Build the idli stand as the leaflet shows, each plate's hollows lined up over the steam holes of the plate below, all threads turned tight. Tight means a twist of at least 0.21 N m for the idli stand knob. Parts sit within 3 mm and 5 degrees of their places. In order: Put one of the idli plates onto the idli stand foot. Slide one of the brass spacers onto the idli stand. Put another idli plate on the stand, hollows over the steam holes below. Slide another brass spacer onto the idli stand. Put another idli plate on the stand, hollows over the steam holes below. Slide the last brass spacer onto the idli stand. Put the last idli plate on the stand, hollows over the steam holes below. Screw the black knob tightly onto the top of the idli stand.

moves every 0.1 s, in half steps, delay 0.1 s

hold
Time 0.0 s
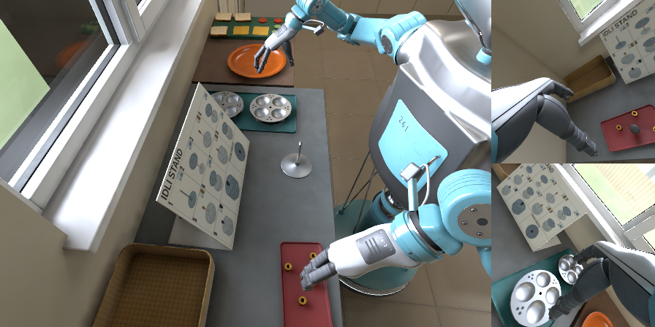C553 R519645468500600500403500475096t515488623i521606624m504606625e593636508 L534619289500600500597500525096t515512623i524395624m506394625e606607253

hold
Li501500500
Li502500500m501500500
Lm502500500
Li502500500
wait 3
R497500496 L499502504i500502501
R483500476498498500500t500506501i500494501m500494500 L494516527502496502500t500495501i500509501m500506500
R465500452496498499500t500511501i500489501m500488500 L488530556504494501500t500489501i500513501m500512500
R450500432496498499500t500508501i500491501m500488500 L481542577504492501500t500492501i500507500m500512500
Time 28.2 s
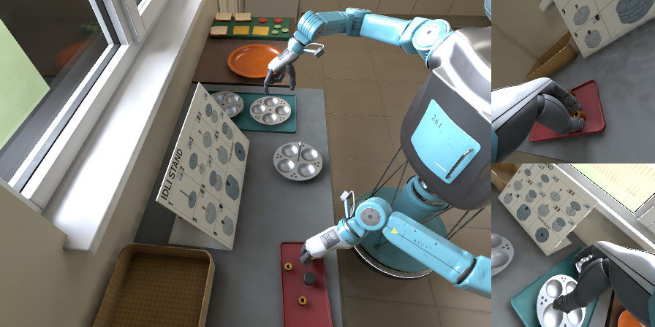C553 R522661458502599484402499483048t515500624i521593625m506534576e596635519 L538694320495600498592505539012t516468624i524441625m507442625e621640285

L501478506i499506498e494484499
L500458516500502500500m500508497
L500454548500504500500i498507497
L498458583500506500500i498507497
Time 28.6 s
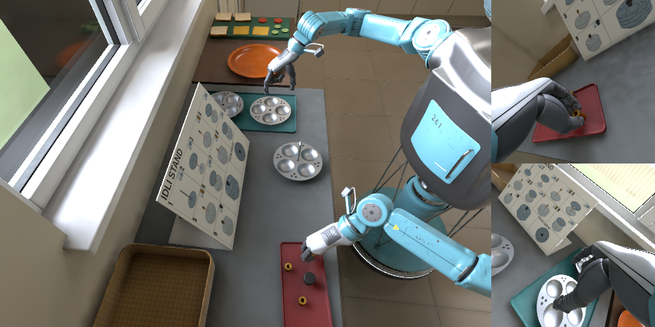C553 R523661458502599484402499483048t515500624i521593625m506534576e596635519 L539687325495600498593506537009t516466624i524441625m506442625e619637285

L497462601500506498500t501486496m500508496
L499462605500506498500e447486555
L499462605500506500500e447482559
L499462605500506500500t499485495i498508497e450484565
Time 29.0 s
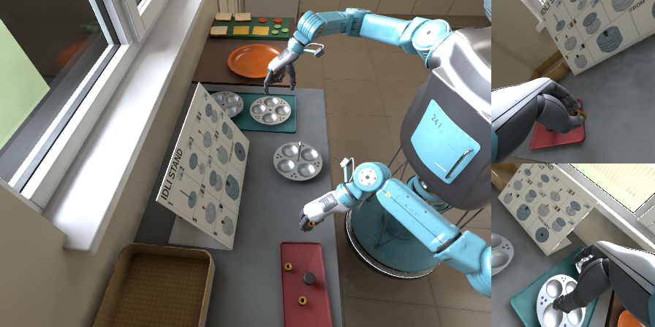C553 R522661458502599484402499483048t515500624i521593625m506534576e596635519 L538680344495600498594505534009t517466624i524441625m507443625e608634297

L499464605500506500500e453484571
L499464605500506500500t499484494m499508496e457482574
L499464605500506500500e459482578
L499462605500506500500e464480583
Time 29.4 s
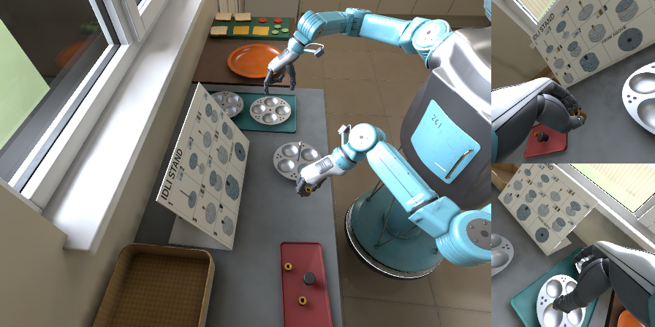C553 R523661458502599484402499483048t515500624i521593625m506534576e596635519 L538671369495600498596505529009t517466624i523441625m506443625e598631313

L499462605500506500500t499484494i499509497m500509496e471478586
L499462603502506502500t499483494e477474586
L500468593502506502500e482460577
L500474577500504500500e488452564
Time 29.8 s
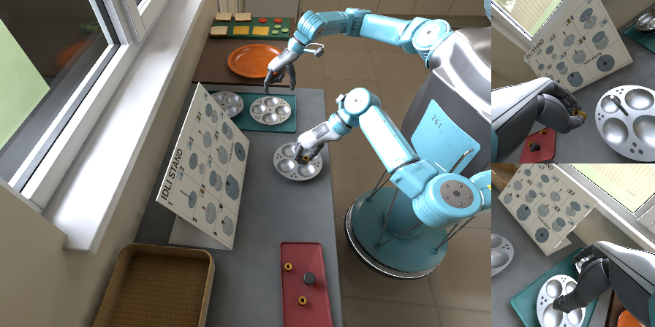C553 R522661458502599484402499483048t515500624i521593625m506534576e596635519 L538663391495600499597505525009t516466624i524441625m507443625e593624330

L500482544e495466539
Le500488512
L500500500
hold
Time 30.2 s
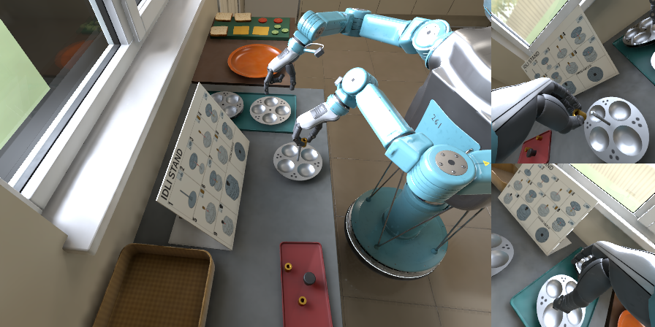C553 R522661458502599484402499483048t515500624i521593625m506534576e596635519 L538661397495600498597505524009t516466624i524441625m507443625e592620336

hold
hold
L498500512e499488510
L495502525e499478524
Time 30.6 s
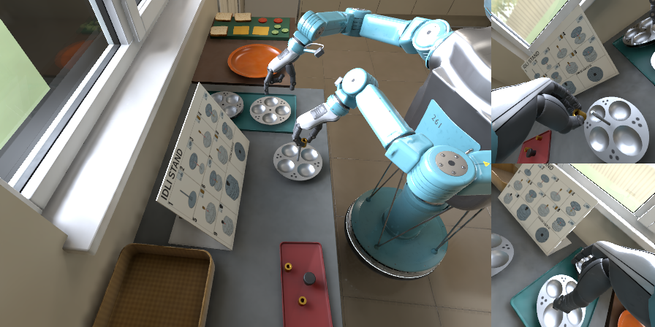C553 R522661458502599484402499483048t515500624i521593625m506534576e596635519 L538661398495600499597505524009t516466624i524441625m507443625e592619336

L493504527e499484526
L497506521
L497510510
L498512502
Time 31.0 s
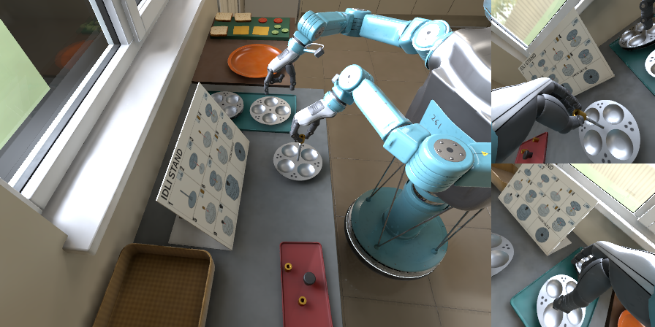C553 R522661458502599484402499483048t515500624i521593625m506534576e596635519 L537663402495600498597505524009t516466624i524441625m507443625e592618341

L500508500
hold
hold
L500524500
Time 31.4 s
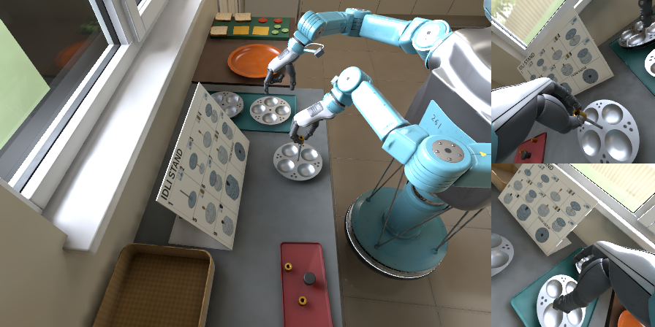C553 R522661458502599484402499483048t515500624i521593625m506534576e596635519 L537664402495600499597505524009t516466624i524441625m507443625e592618341

L500550500
L500564500
L500564500
L500564500t498484494m499510495e504546501
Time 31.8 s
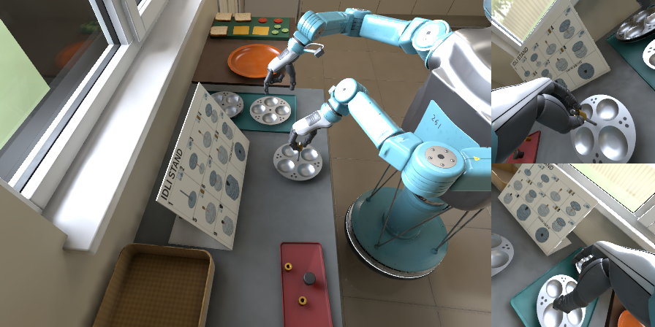C553 R522661458502599484402499483048t515500624i521593625m506534576e596635519 L537676402495600498597505524009t516466624i524441625m507443625e592625341

L500560500e506548501
L500546500
L500530500
L500514500
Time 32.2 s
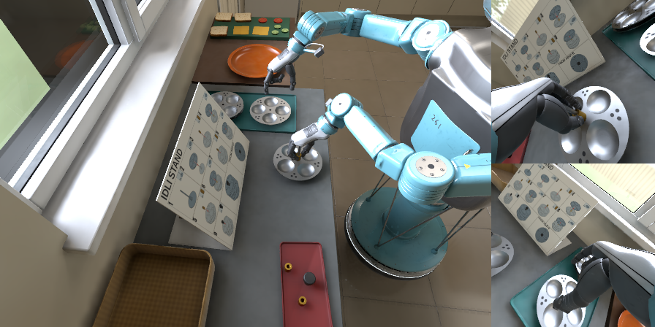C553 R522661458502599484402499483048t515500624i521593625m506534576e596635519 L537687402495600498597505524009t515466624i524441625m506443625e593633342

hold
hold
R515498472 Lt499487496i498506498m500507496
R527498442 L500498500t500496499i499502499m500503499
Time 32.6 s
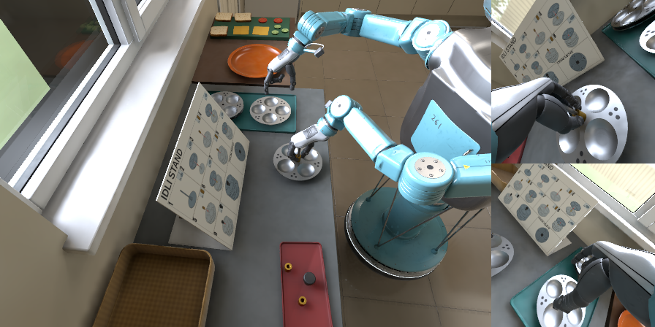C553 R524661456502599483402499483048t515500624i521593625m506534576e595635518 L537687402495600498597505524009t515466624i524441625m506443625e593633342

R536496421 Lt500501500i500499500m500499500
R541496412500498500500 Lt500501500m500499500
R543494408 L500498500t500501500i500498500m500498500
R542494406e451522444 L501494496t500502500i500498500m500498500
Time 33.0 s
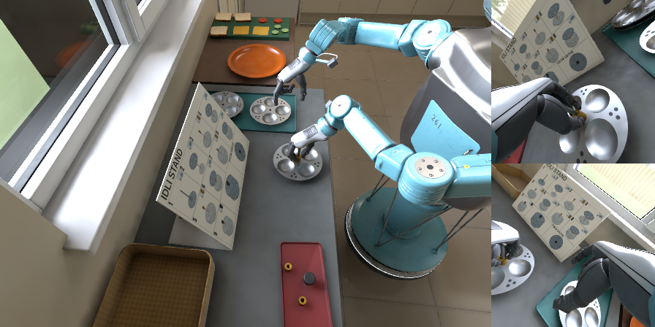C553 R532660438502599484402499482048t515500624i521593625m506534576e587641510 L537686402495600498597505524013t516468624i524439625m506441625e593633342

R542494406 L506486481t500505500i500494500m500492500
R543494408500498500500 L511478462t500512500i500488500m500486500
R540496416 L517468447502498500500t500516500i500482500m500483500
R532496431 L525458442506496499500t500518500i500482500m500482500
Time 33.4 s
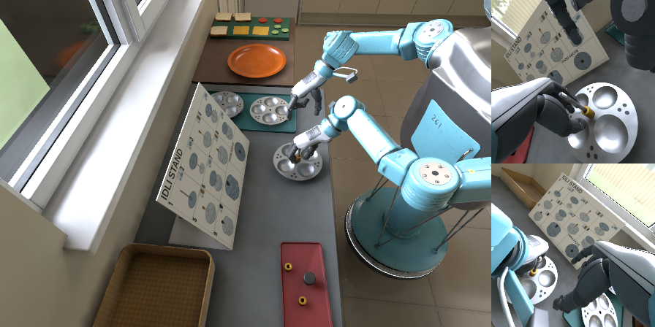C553 R541659418502599484402499481048t515500624i521593625m506534576e577645495 L539682395495600499597505525036t516479624i524428625m506428625e594631333

R517498460 L534446437510494499500t500518500i500482500m500482500e510478418
L544438432514492500500t500515500i499487500m500485500e517474409
L547432427514492500500
L547434427514492498500
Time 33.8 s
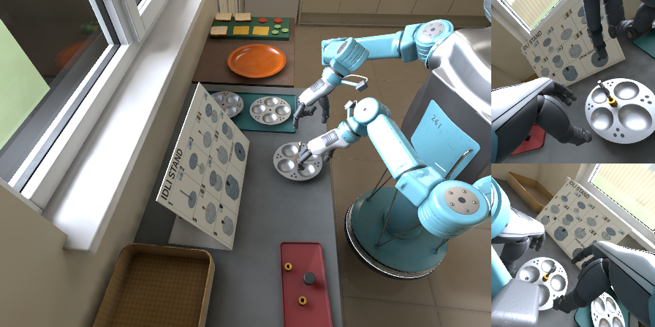C553 R543658413502599484402499481048t515500624i521593625m506534576e574646490 L548669381494599508595503530073t515497624i524409625m506409625e597627315

R500500500 L542440436512492498500
L536452447510492499500
L522472469
L507490489502498498500
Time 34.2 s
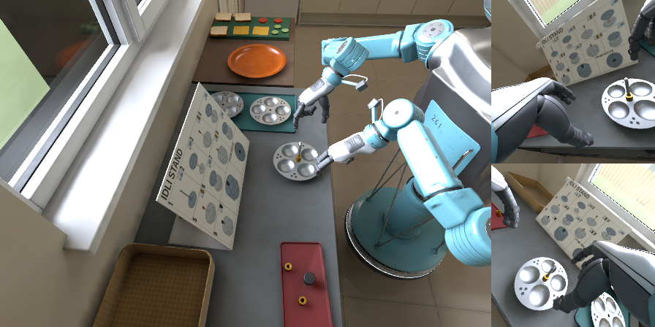C553 R543658413502599484402499481048t515500624i521593625m506534576e574646490 L555659370493599515594501535076t515499624i523408625m506408625e603624302

L500500500
hold
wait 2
B500497500
B502489499
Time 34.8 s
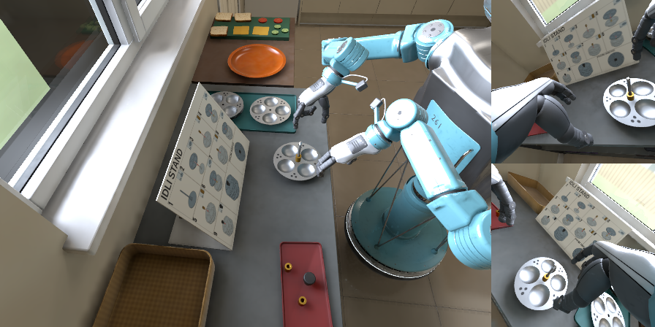C553 R543658413502599484402499481048t515500624i521593625m506534576e574646490 L555659370494599515594500535076t515499624i523408625m506408625e602624303

R500500502 B503479499
B505468499
B506458498
B507450497
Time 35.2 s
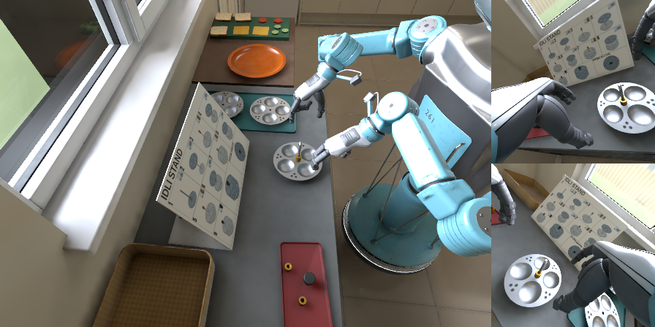C553 R539658424502599484402499481048t515500624i521593625m506534576e569646503 L551659381494599516594500535076t515499624i523408625m506408625e597624315

B508444497
B509439498
B509437498
B509436497
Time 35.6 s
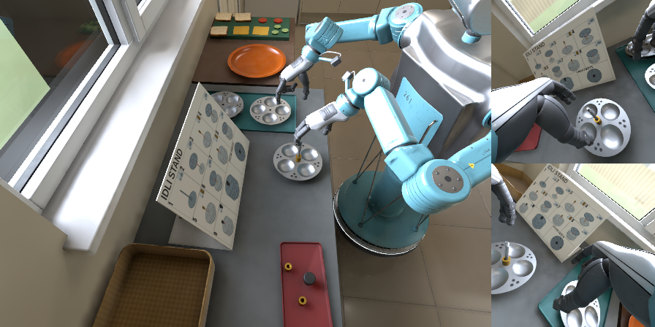C553 R527658452502599484402499482048t515500624i521593625m506534576e559646529 L539659409494599515594500534076t515499624i523408625m506408625e585624341

B508438497
B508441497
B508446497
B507453498
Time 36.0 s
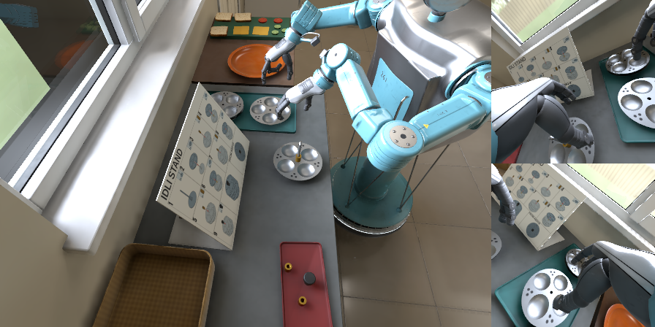C553 R518658476502599484401499483048t515500624i521593625m506534576e550646555 L529659433494599515594500533076t515499624i523408625m506408625e574624366

B505462498
B504471499
B503482499
B501492500
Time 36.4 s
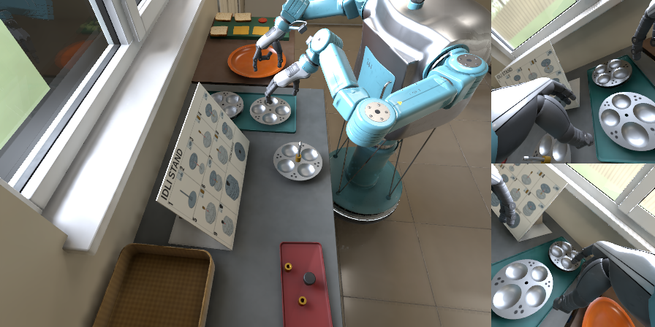C553 R512658491502599483401499483048t515500624i521593625m506534576e545646568 L523659448495599515595500532076t515499624i523408625m506408625e569624379

R501500496500500500500
hold
R500500500
hold
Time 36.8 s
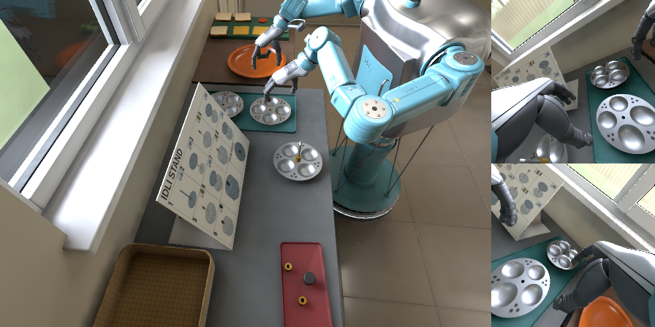C553 R512659492502599483401499483048t515500624i521593625m506534576e545646568 L523659449494599515595500532076t515499624i523408625m506408625e569624379

hold
hold
R500530500 L500530500
R498562502 L498562502
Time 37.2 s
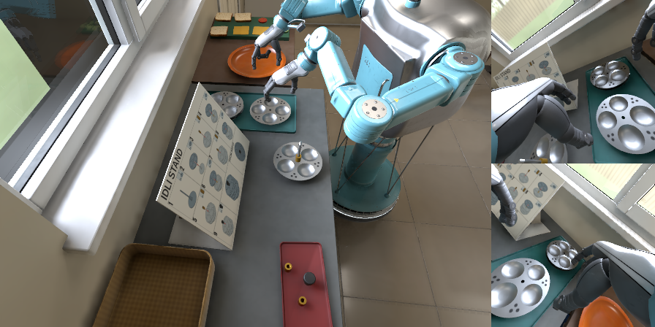C553 R512661492502599483401499483048t515500624i521593625m506534576e546647569 L523661449494599515595500532076t515499624i523408625m506408625e569625379

R498586502 L498586502
R498594502 L499594504
R499590504 L500590502e508544501
R499574504 L500574502e506532501
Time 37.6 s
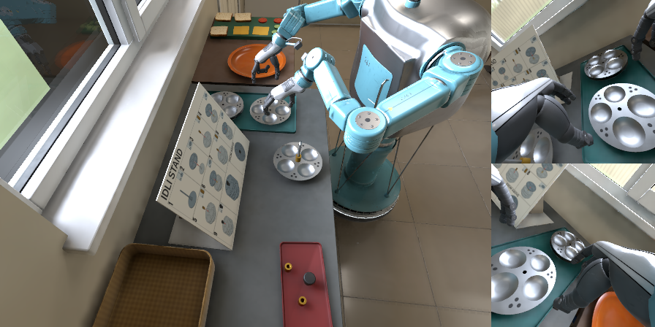C553 R512680493502599483401499483048t515500624i521593625m506534576e553655573 L523680450495599515595500532076t515499624i523408625m506408625e570636380

R500542502 L500542500
R502514500 L500514500
L500500500
R500500500
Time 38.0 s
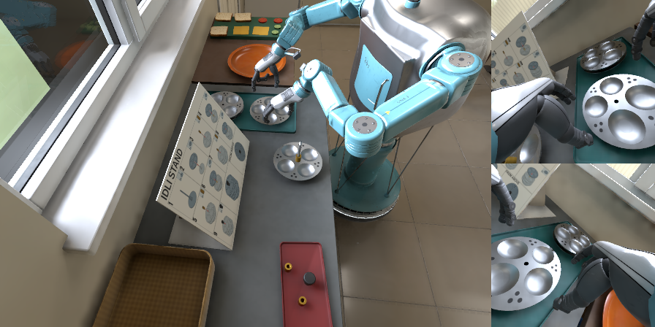C553 R512685493502599483401499483048t515500624i521593625m506534576e555657573 L523685450495599515595500532076t515499624i523408625m506408625e571638380

hold
hold
R500500498
L500498498
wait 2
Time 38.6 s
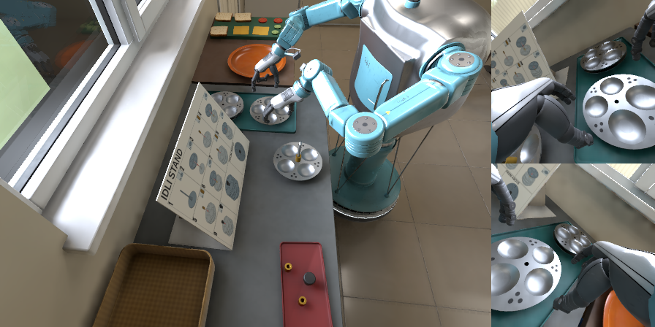C553 R512685493502599483401499483048t515500624i521593625m506534576e555657573 L523685449495599515595500532076t515499624i523408625m506408625e571638380

hold
Lm498514500
Lm497513502
Lm498519497
Lm500519495
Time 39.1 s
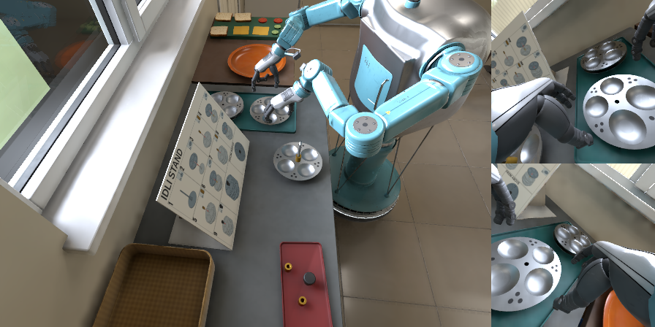C553 R512685493502599483401499483048t515500624i521593625m506534576e555657573 L523685449495599515595500532069t515499624i523408625m504422626e571638380

Lm501518494
Lm501517492
Lm501516491
Lm500515490
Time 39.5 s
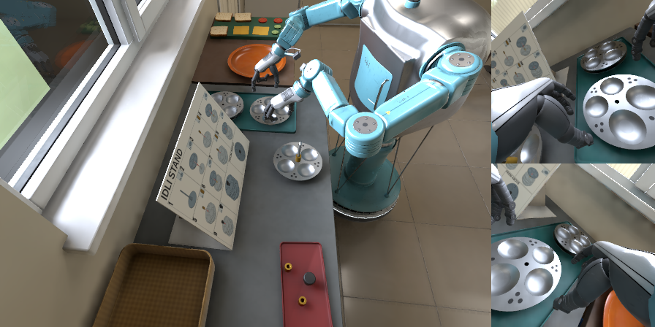C553 R512685493502599483401499483048t515500624i521593625m506534576e555657573 L523685449495599515595500532056t516499624i523408625m505447615e571638380

Lm500514489
Lm500513488
Lm501512487
Lm500510487
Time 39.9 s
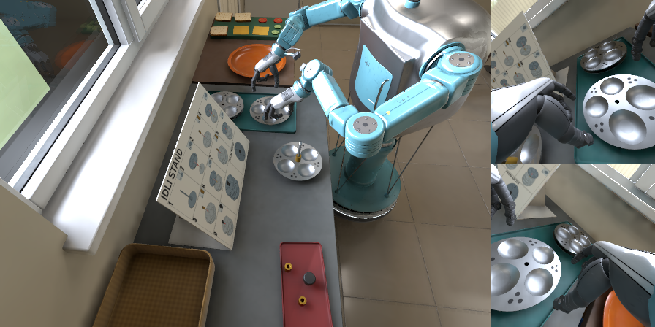C553 R512685493502599483401499483048t515500624i521593625m506534576e555657573 L523685449495599515595500532048t516499624i523408625m505463600e571638380

R500502498 L500504500m501508487
R499520496500498500500 L499522496500498500500m500505489
R497540492 L497540492m500502491
R497544492500498500500 L497542494m500500493
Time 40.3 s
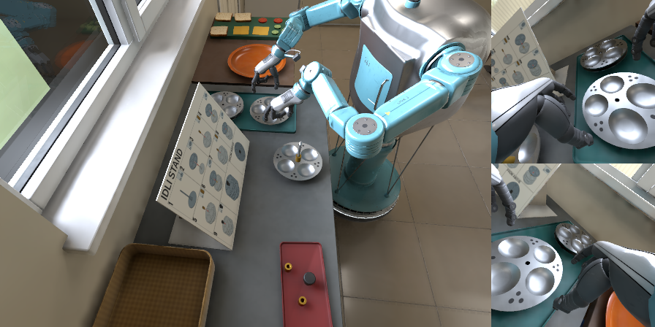C553 R511691491502599483402500482048t515500624i521593625m506534576e556659573 L522691448495599515594500533045t516499624i523408625m505469586e572641380

R499534494 L498536498m500499494
R501528496 L498528502m500498495
R501524496 L499522504m500498495
R503514491 L497514509m500497495
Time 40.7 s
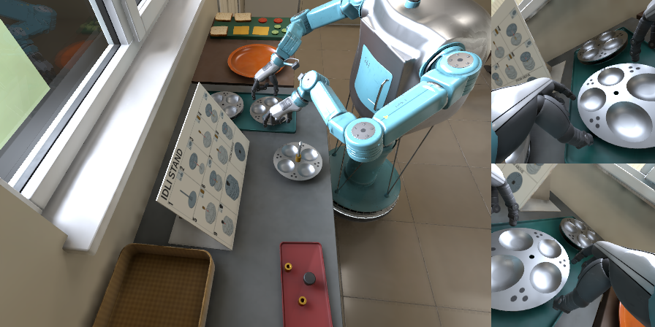C553 R511696490502599483402499482048t515500624i521593625m506534576e557662572 L522696449494599515594500533046t516499624i523408625m506468580e573644380

R502504488 L498506512
R502500488 L498500514
R502500488e495498491 L498500512
L498500510502500500500
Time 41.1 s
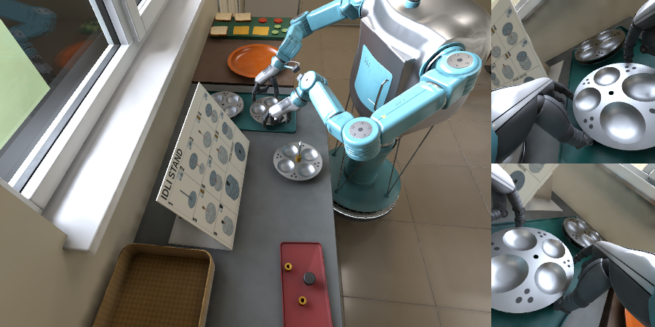C553 R512696488502599484402499482049t513500624i520593625m506534576e557663570 L521697451495599515594500534048t514499624i522407625m506466576e572645383

R503496493 L499498506
R503488493 L501486506
R503476493 L501474506e492482501
R503468495t504500500 L499468506
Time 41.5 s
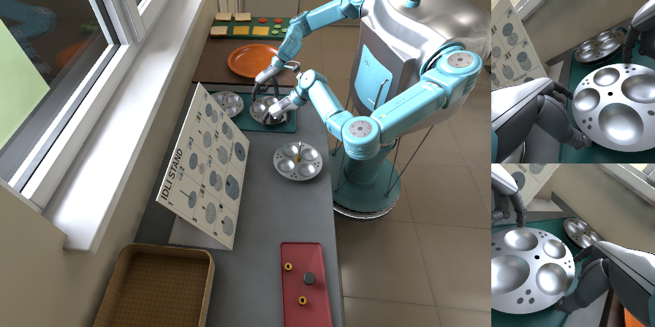C553 R512694488502599484402499482049t512500624i520594625m506534576e556662570 L521694451495599515594500534048t513499624i522407625m506466576e571643383

R501470496 L501470506
R501480496 L501480506
hold
hold
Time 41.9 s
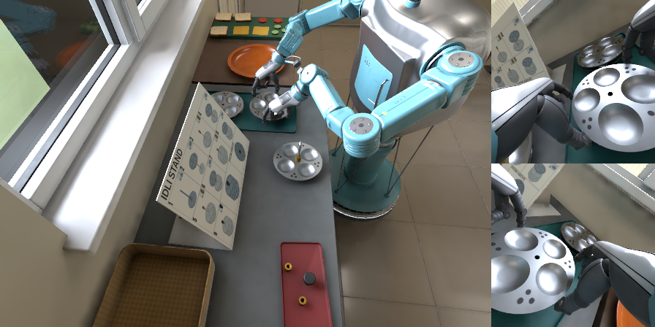C553 R512690488502599484402499482049t512500623i520594625m506534576e555660570 L521691451495599516594500534048t513499624i522407625m506466576e571641382

hold
R499486466500500500500 L494486475500504500500
R496472434500504500500 L489472443500506500500
R494462408498506500500 L485462417502506500500
R493458400498506500500 L484458407502508500500e543462427
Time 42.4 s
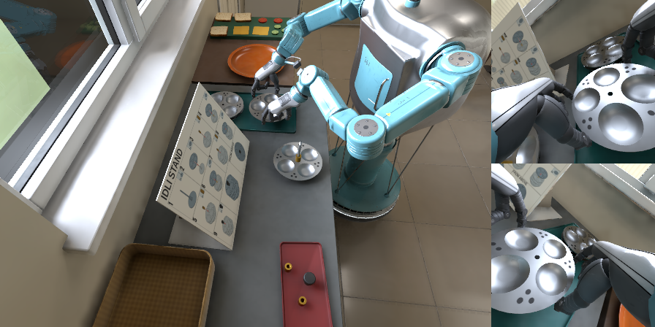C553 R511686477502599484401500485050t512499623i520594625m506534576e549662558 L519686440495599515595500532049t513499624i522406625m506466576e575638373

R494456398500506502500 L483456405500508500500e548460428
R494456396500506502500 L483454403500508500500e551464436
R494456394498506500500 L483456403502508500500e554468441
R492454394498506500500e472452397 L483456403502508502500e553468449
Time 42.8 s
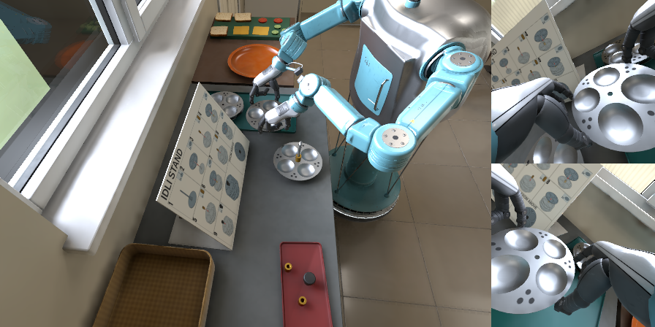C553 R509677456501599484401499490050t512499623i520594625m506534576e542659534 L516677419496599516596499527049t513499624i522406625m506465576e586630359

R494456396498506500500e470428408 L483454403500508502500
R494454396498506502500e478422408 L483454403500508500500
R492456396498506500500e495436400 L481456404502508500500
R492456396498506500500e505438400 L482456406502508502500
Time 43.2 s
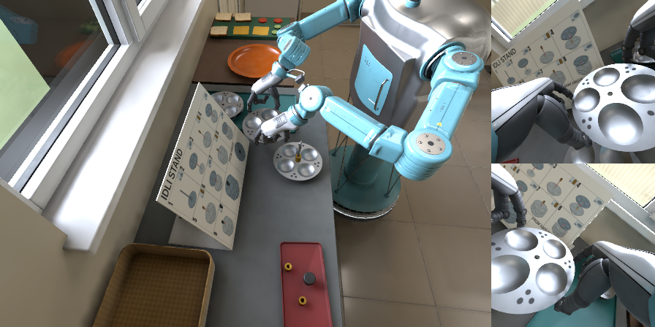C553 R508669438500599484400499494050t512499623i520594625m506534576e538644514 L513670400497599516597499523049t513499624i522406625m506465576e596625351

R496460406498504500500e509430414 L485460415500508502500
R496464422498504502500e511428429 L487464431500508500500
R499478452e510454458 L492478461
R499490480
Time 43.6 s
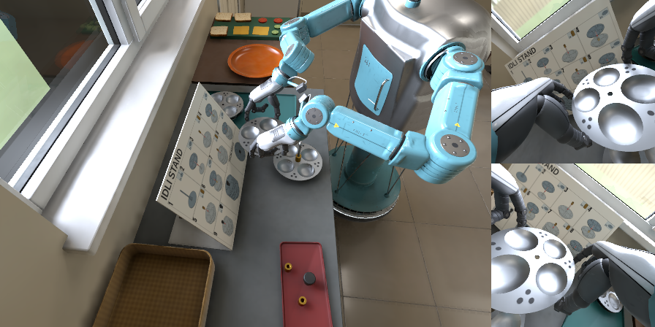C553 R506662421499599484400499498050t512499623i520594625m506534576e540632500 L510662383498599516598499519049t513499624i522406625m506465576e601622348

L499496504
hold
R507498495 L507498505
R536500497e497492505 L533500507
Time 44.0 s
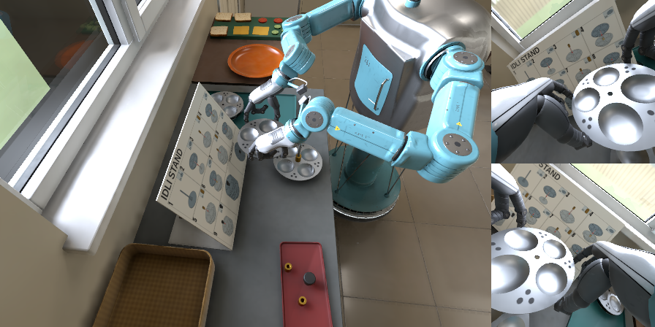C553 R506662420499599484400499498050t512499623i520594625m506534576e540632500 L509662382498599516598499519049t513499624i522406625m506465576e601622348

R566502498e493480507 L566502508
R593502498e493468505 L595502510
R605504500e496460499 L605506510
R597506499e499458494 L595508510
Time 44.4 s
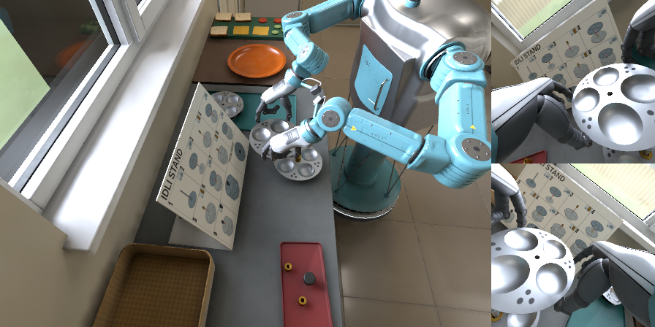C553 R521663420499599484400498498050t512499623i520594625m506534576e538626501 L524663382497599516598500519049t513499624i522406625m506465576e616622343

R577508500e502460490 L576510511
R548518499e504468489 L548516509
R526522498e503478493 L524522509
R510516497e501488496 L509516507
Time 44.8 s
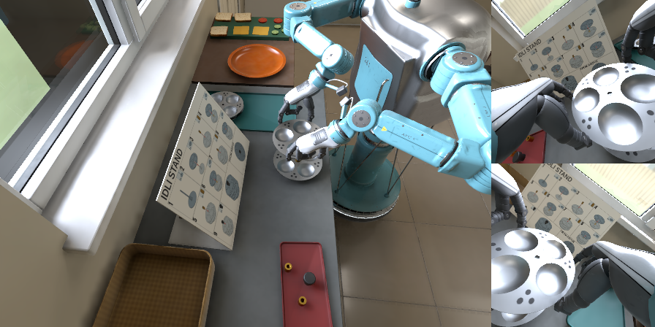C553 R535666421499599484400498498050t512499623i520594625m506534576e539619499 L538666383497599516598500519049t513500624i522406625m506465576e626622341

hold
L501500506
hold
L501500506
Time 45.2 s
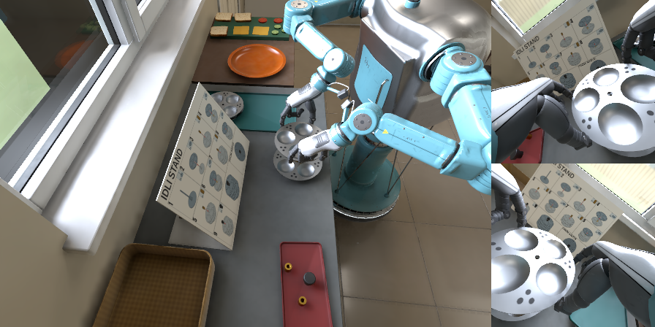C553 R535667421499599484400499498050t512499623i520594625m506534576e539619499 L538667383498599516598499519049t513500624i522406625m506465576e626622341

R502500498 L501502506
R504504497 L503504506
R501506496 L503506506
R501506496 L501506506
L501504506
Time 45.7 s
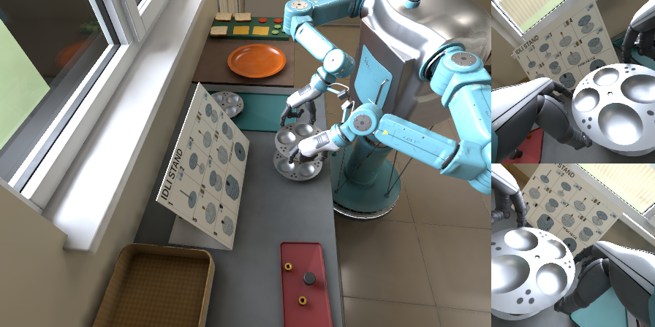C553 R535668421499599484400499498050t512499623i520594625m506534576e539620499 L539668383498599516598499519049t513500624i522406625m506465576e626623341

hold
hold
R501522496 L501524506
R501548496 L501548506
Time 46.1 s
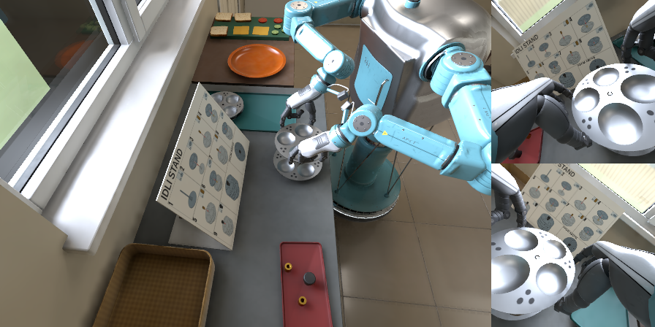C553 R535669421499599484400499498050t512499623i520594625m506534576e539621499 L539669383497599516598500519049t513500624i522406625m506465576e626623341

R501564496e504552499 L501564506
R502566498e506560501 L501568506
R502554498e506550501 L501554508
R500534498e506534501 L501534506
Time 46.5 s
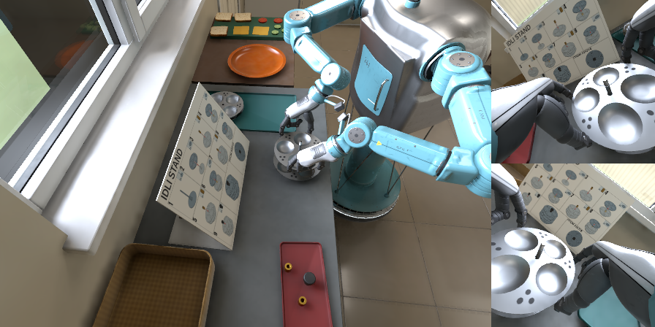C553 R535682421499599484400499498050t512499623i520594625m506534576e539631500 L539682383498599516598499519049t513500624i522406625m506465576e626627341

R500518502e503526506 L500518500
R499508508e500520510 L501510494
R498504514 L502504488
R497500519 L502500484
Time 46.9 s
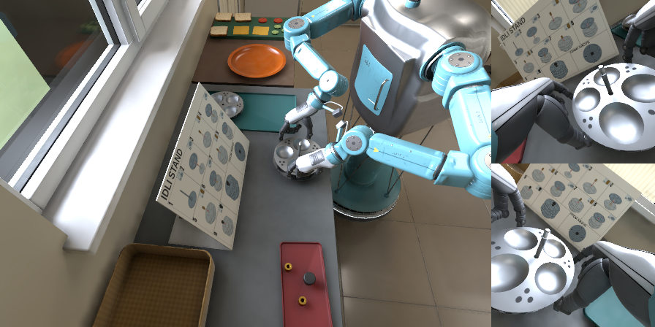C553 R535686423499599483400499497049t515499624i521593625m506534576e539635502 L539686382498599516598499518048t515499624i523407625m506465576e627627341

L502500488
hold
hold
hold
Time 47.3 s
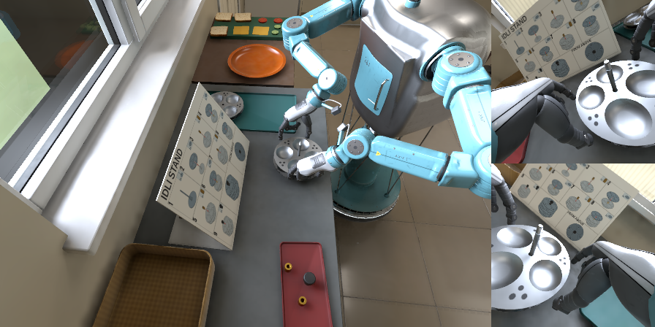C553 R535686424499599483400499498049t516500624i521593625m506534576e539636503 L539686380498599516598499518048t515499624i523408625m506465576e628627341

R495478509 L498478490t500497500i500504500m500496520
R485460521500498500500 L496458476498498500500t500491500i500509500m501463549
R458468545500494500500 L488468445496498501500t500487500i500513500
R435490565500492500500 L481492416494498501500t500488500i500513500
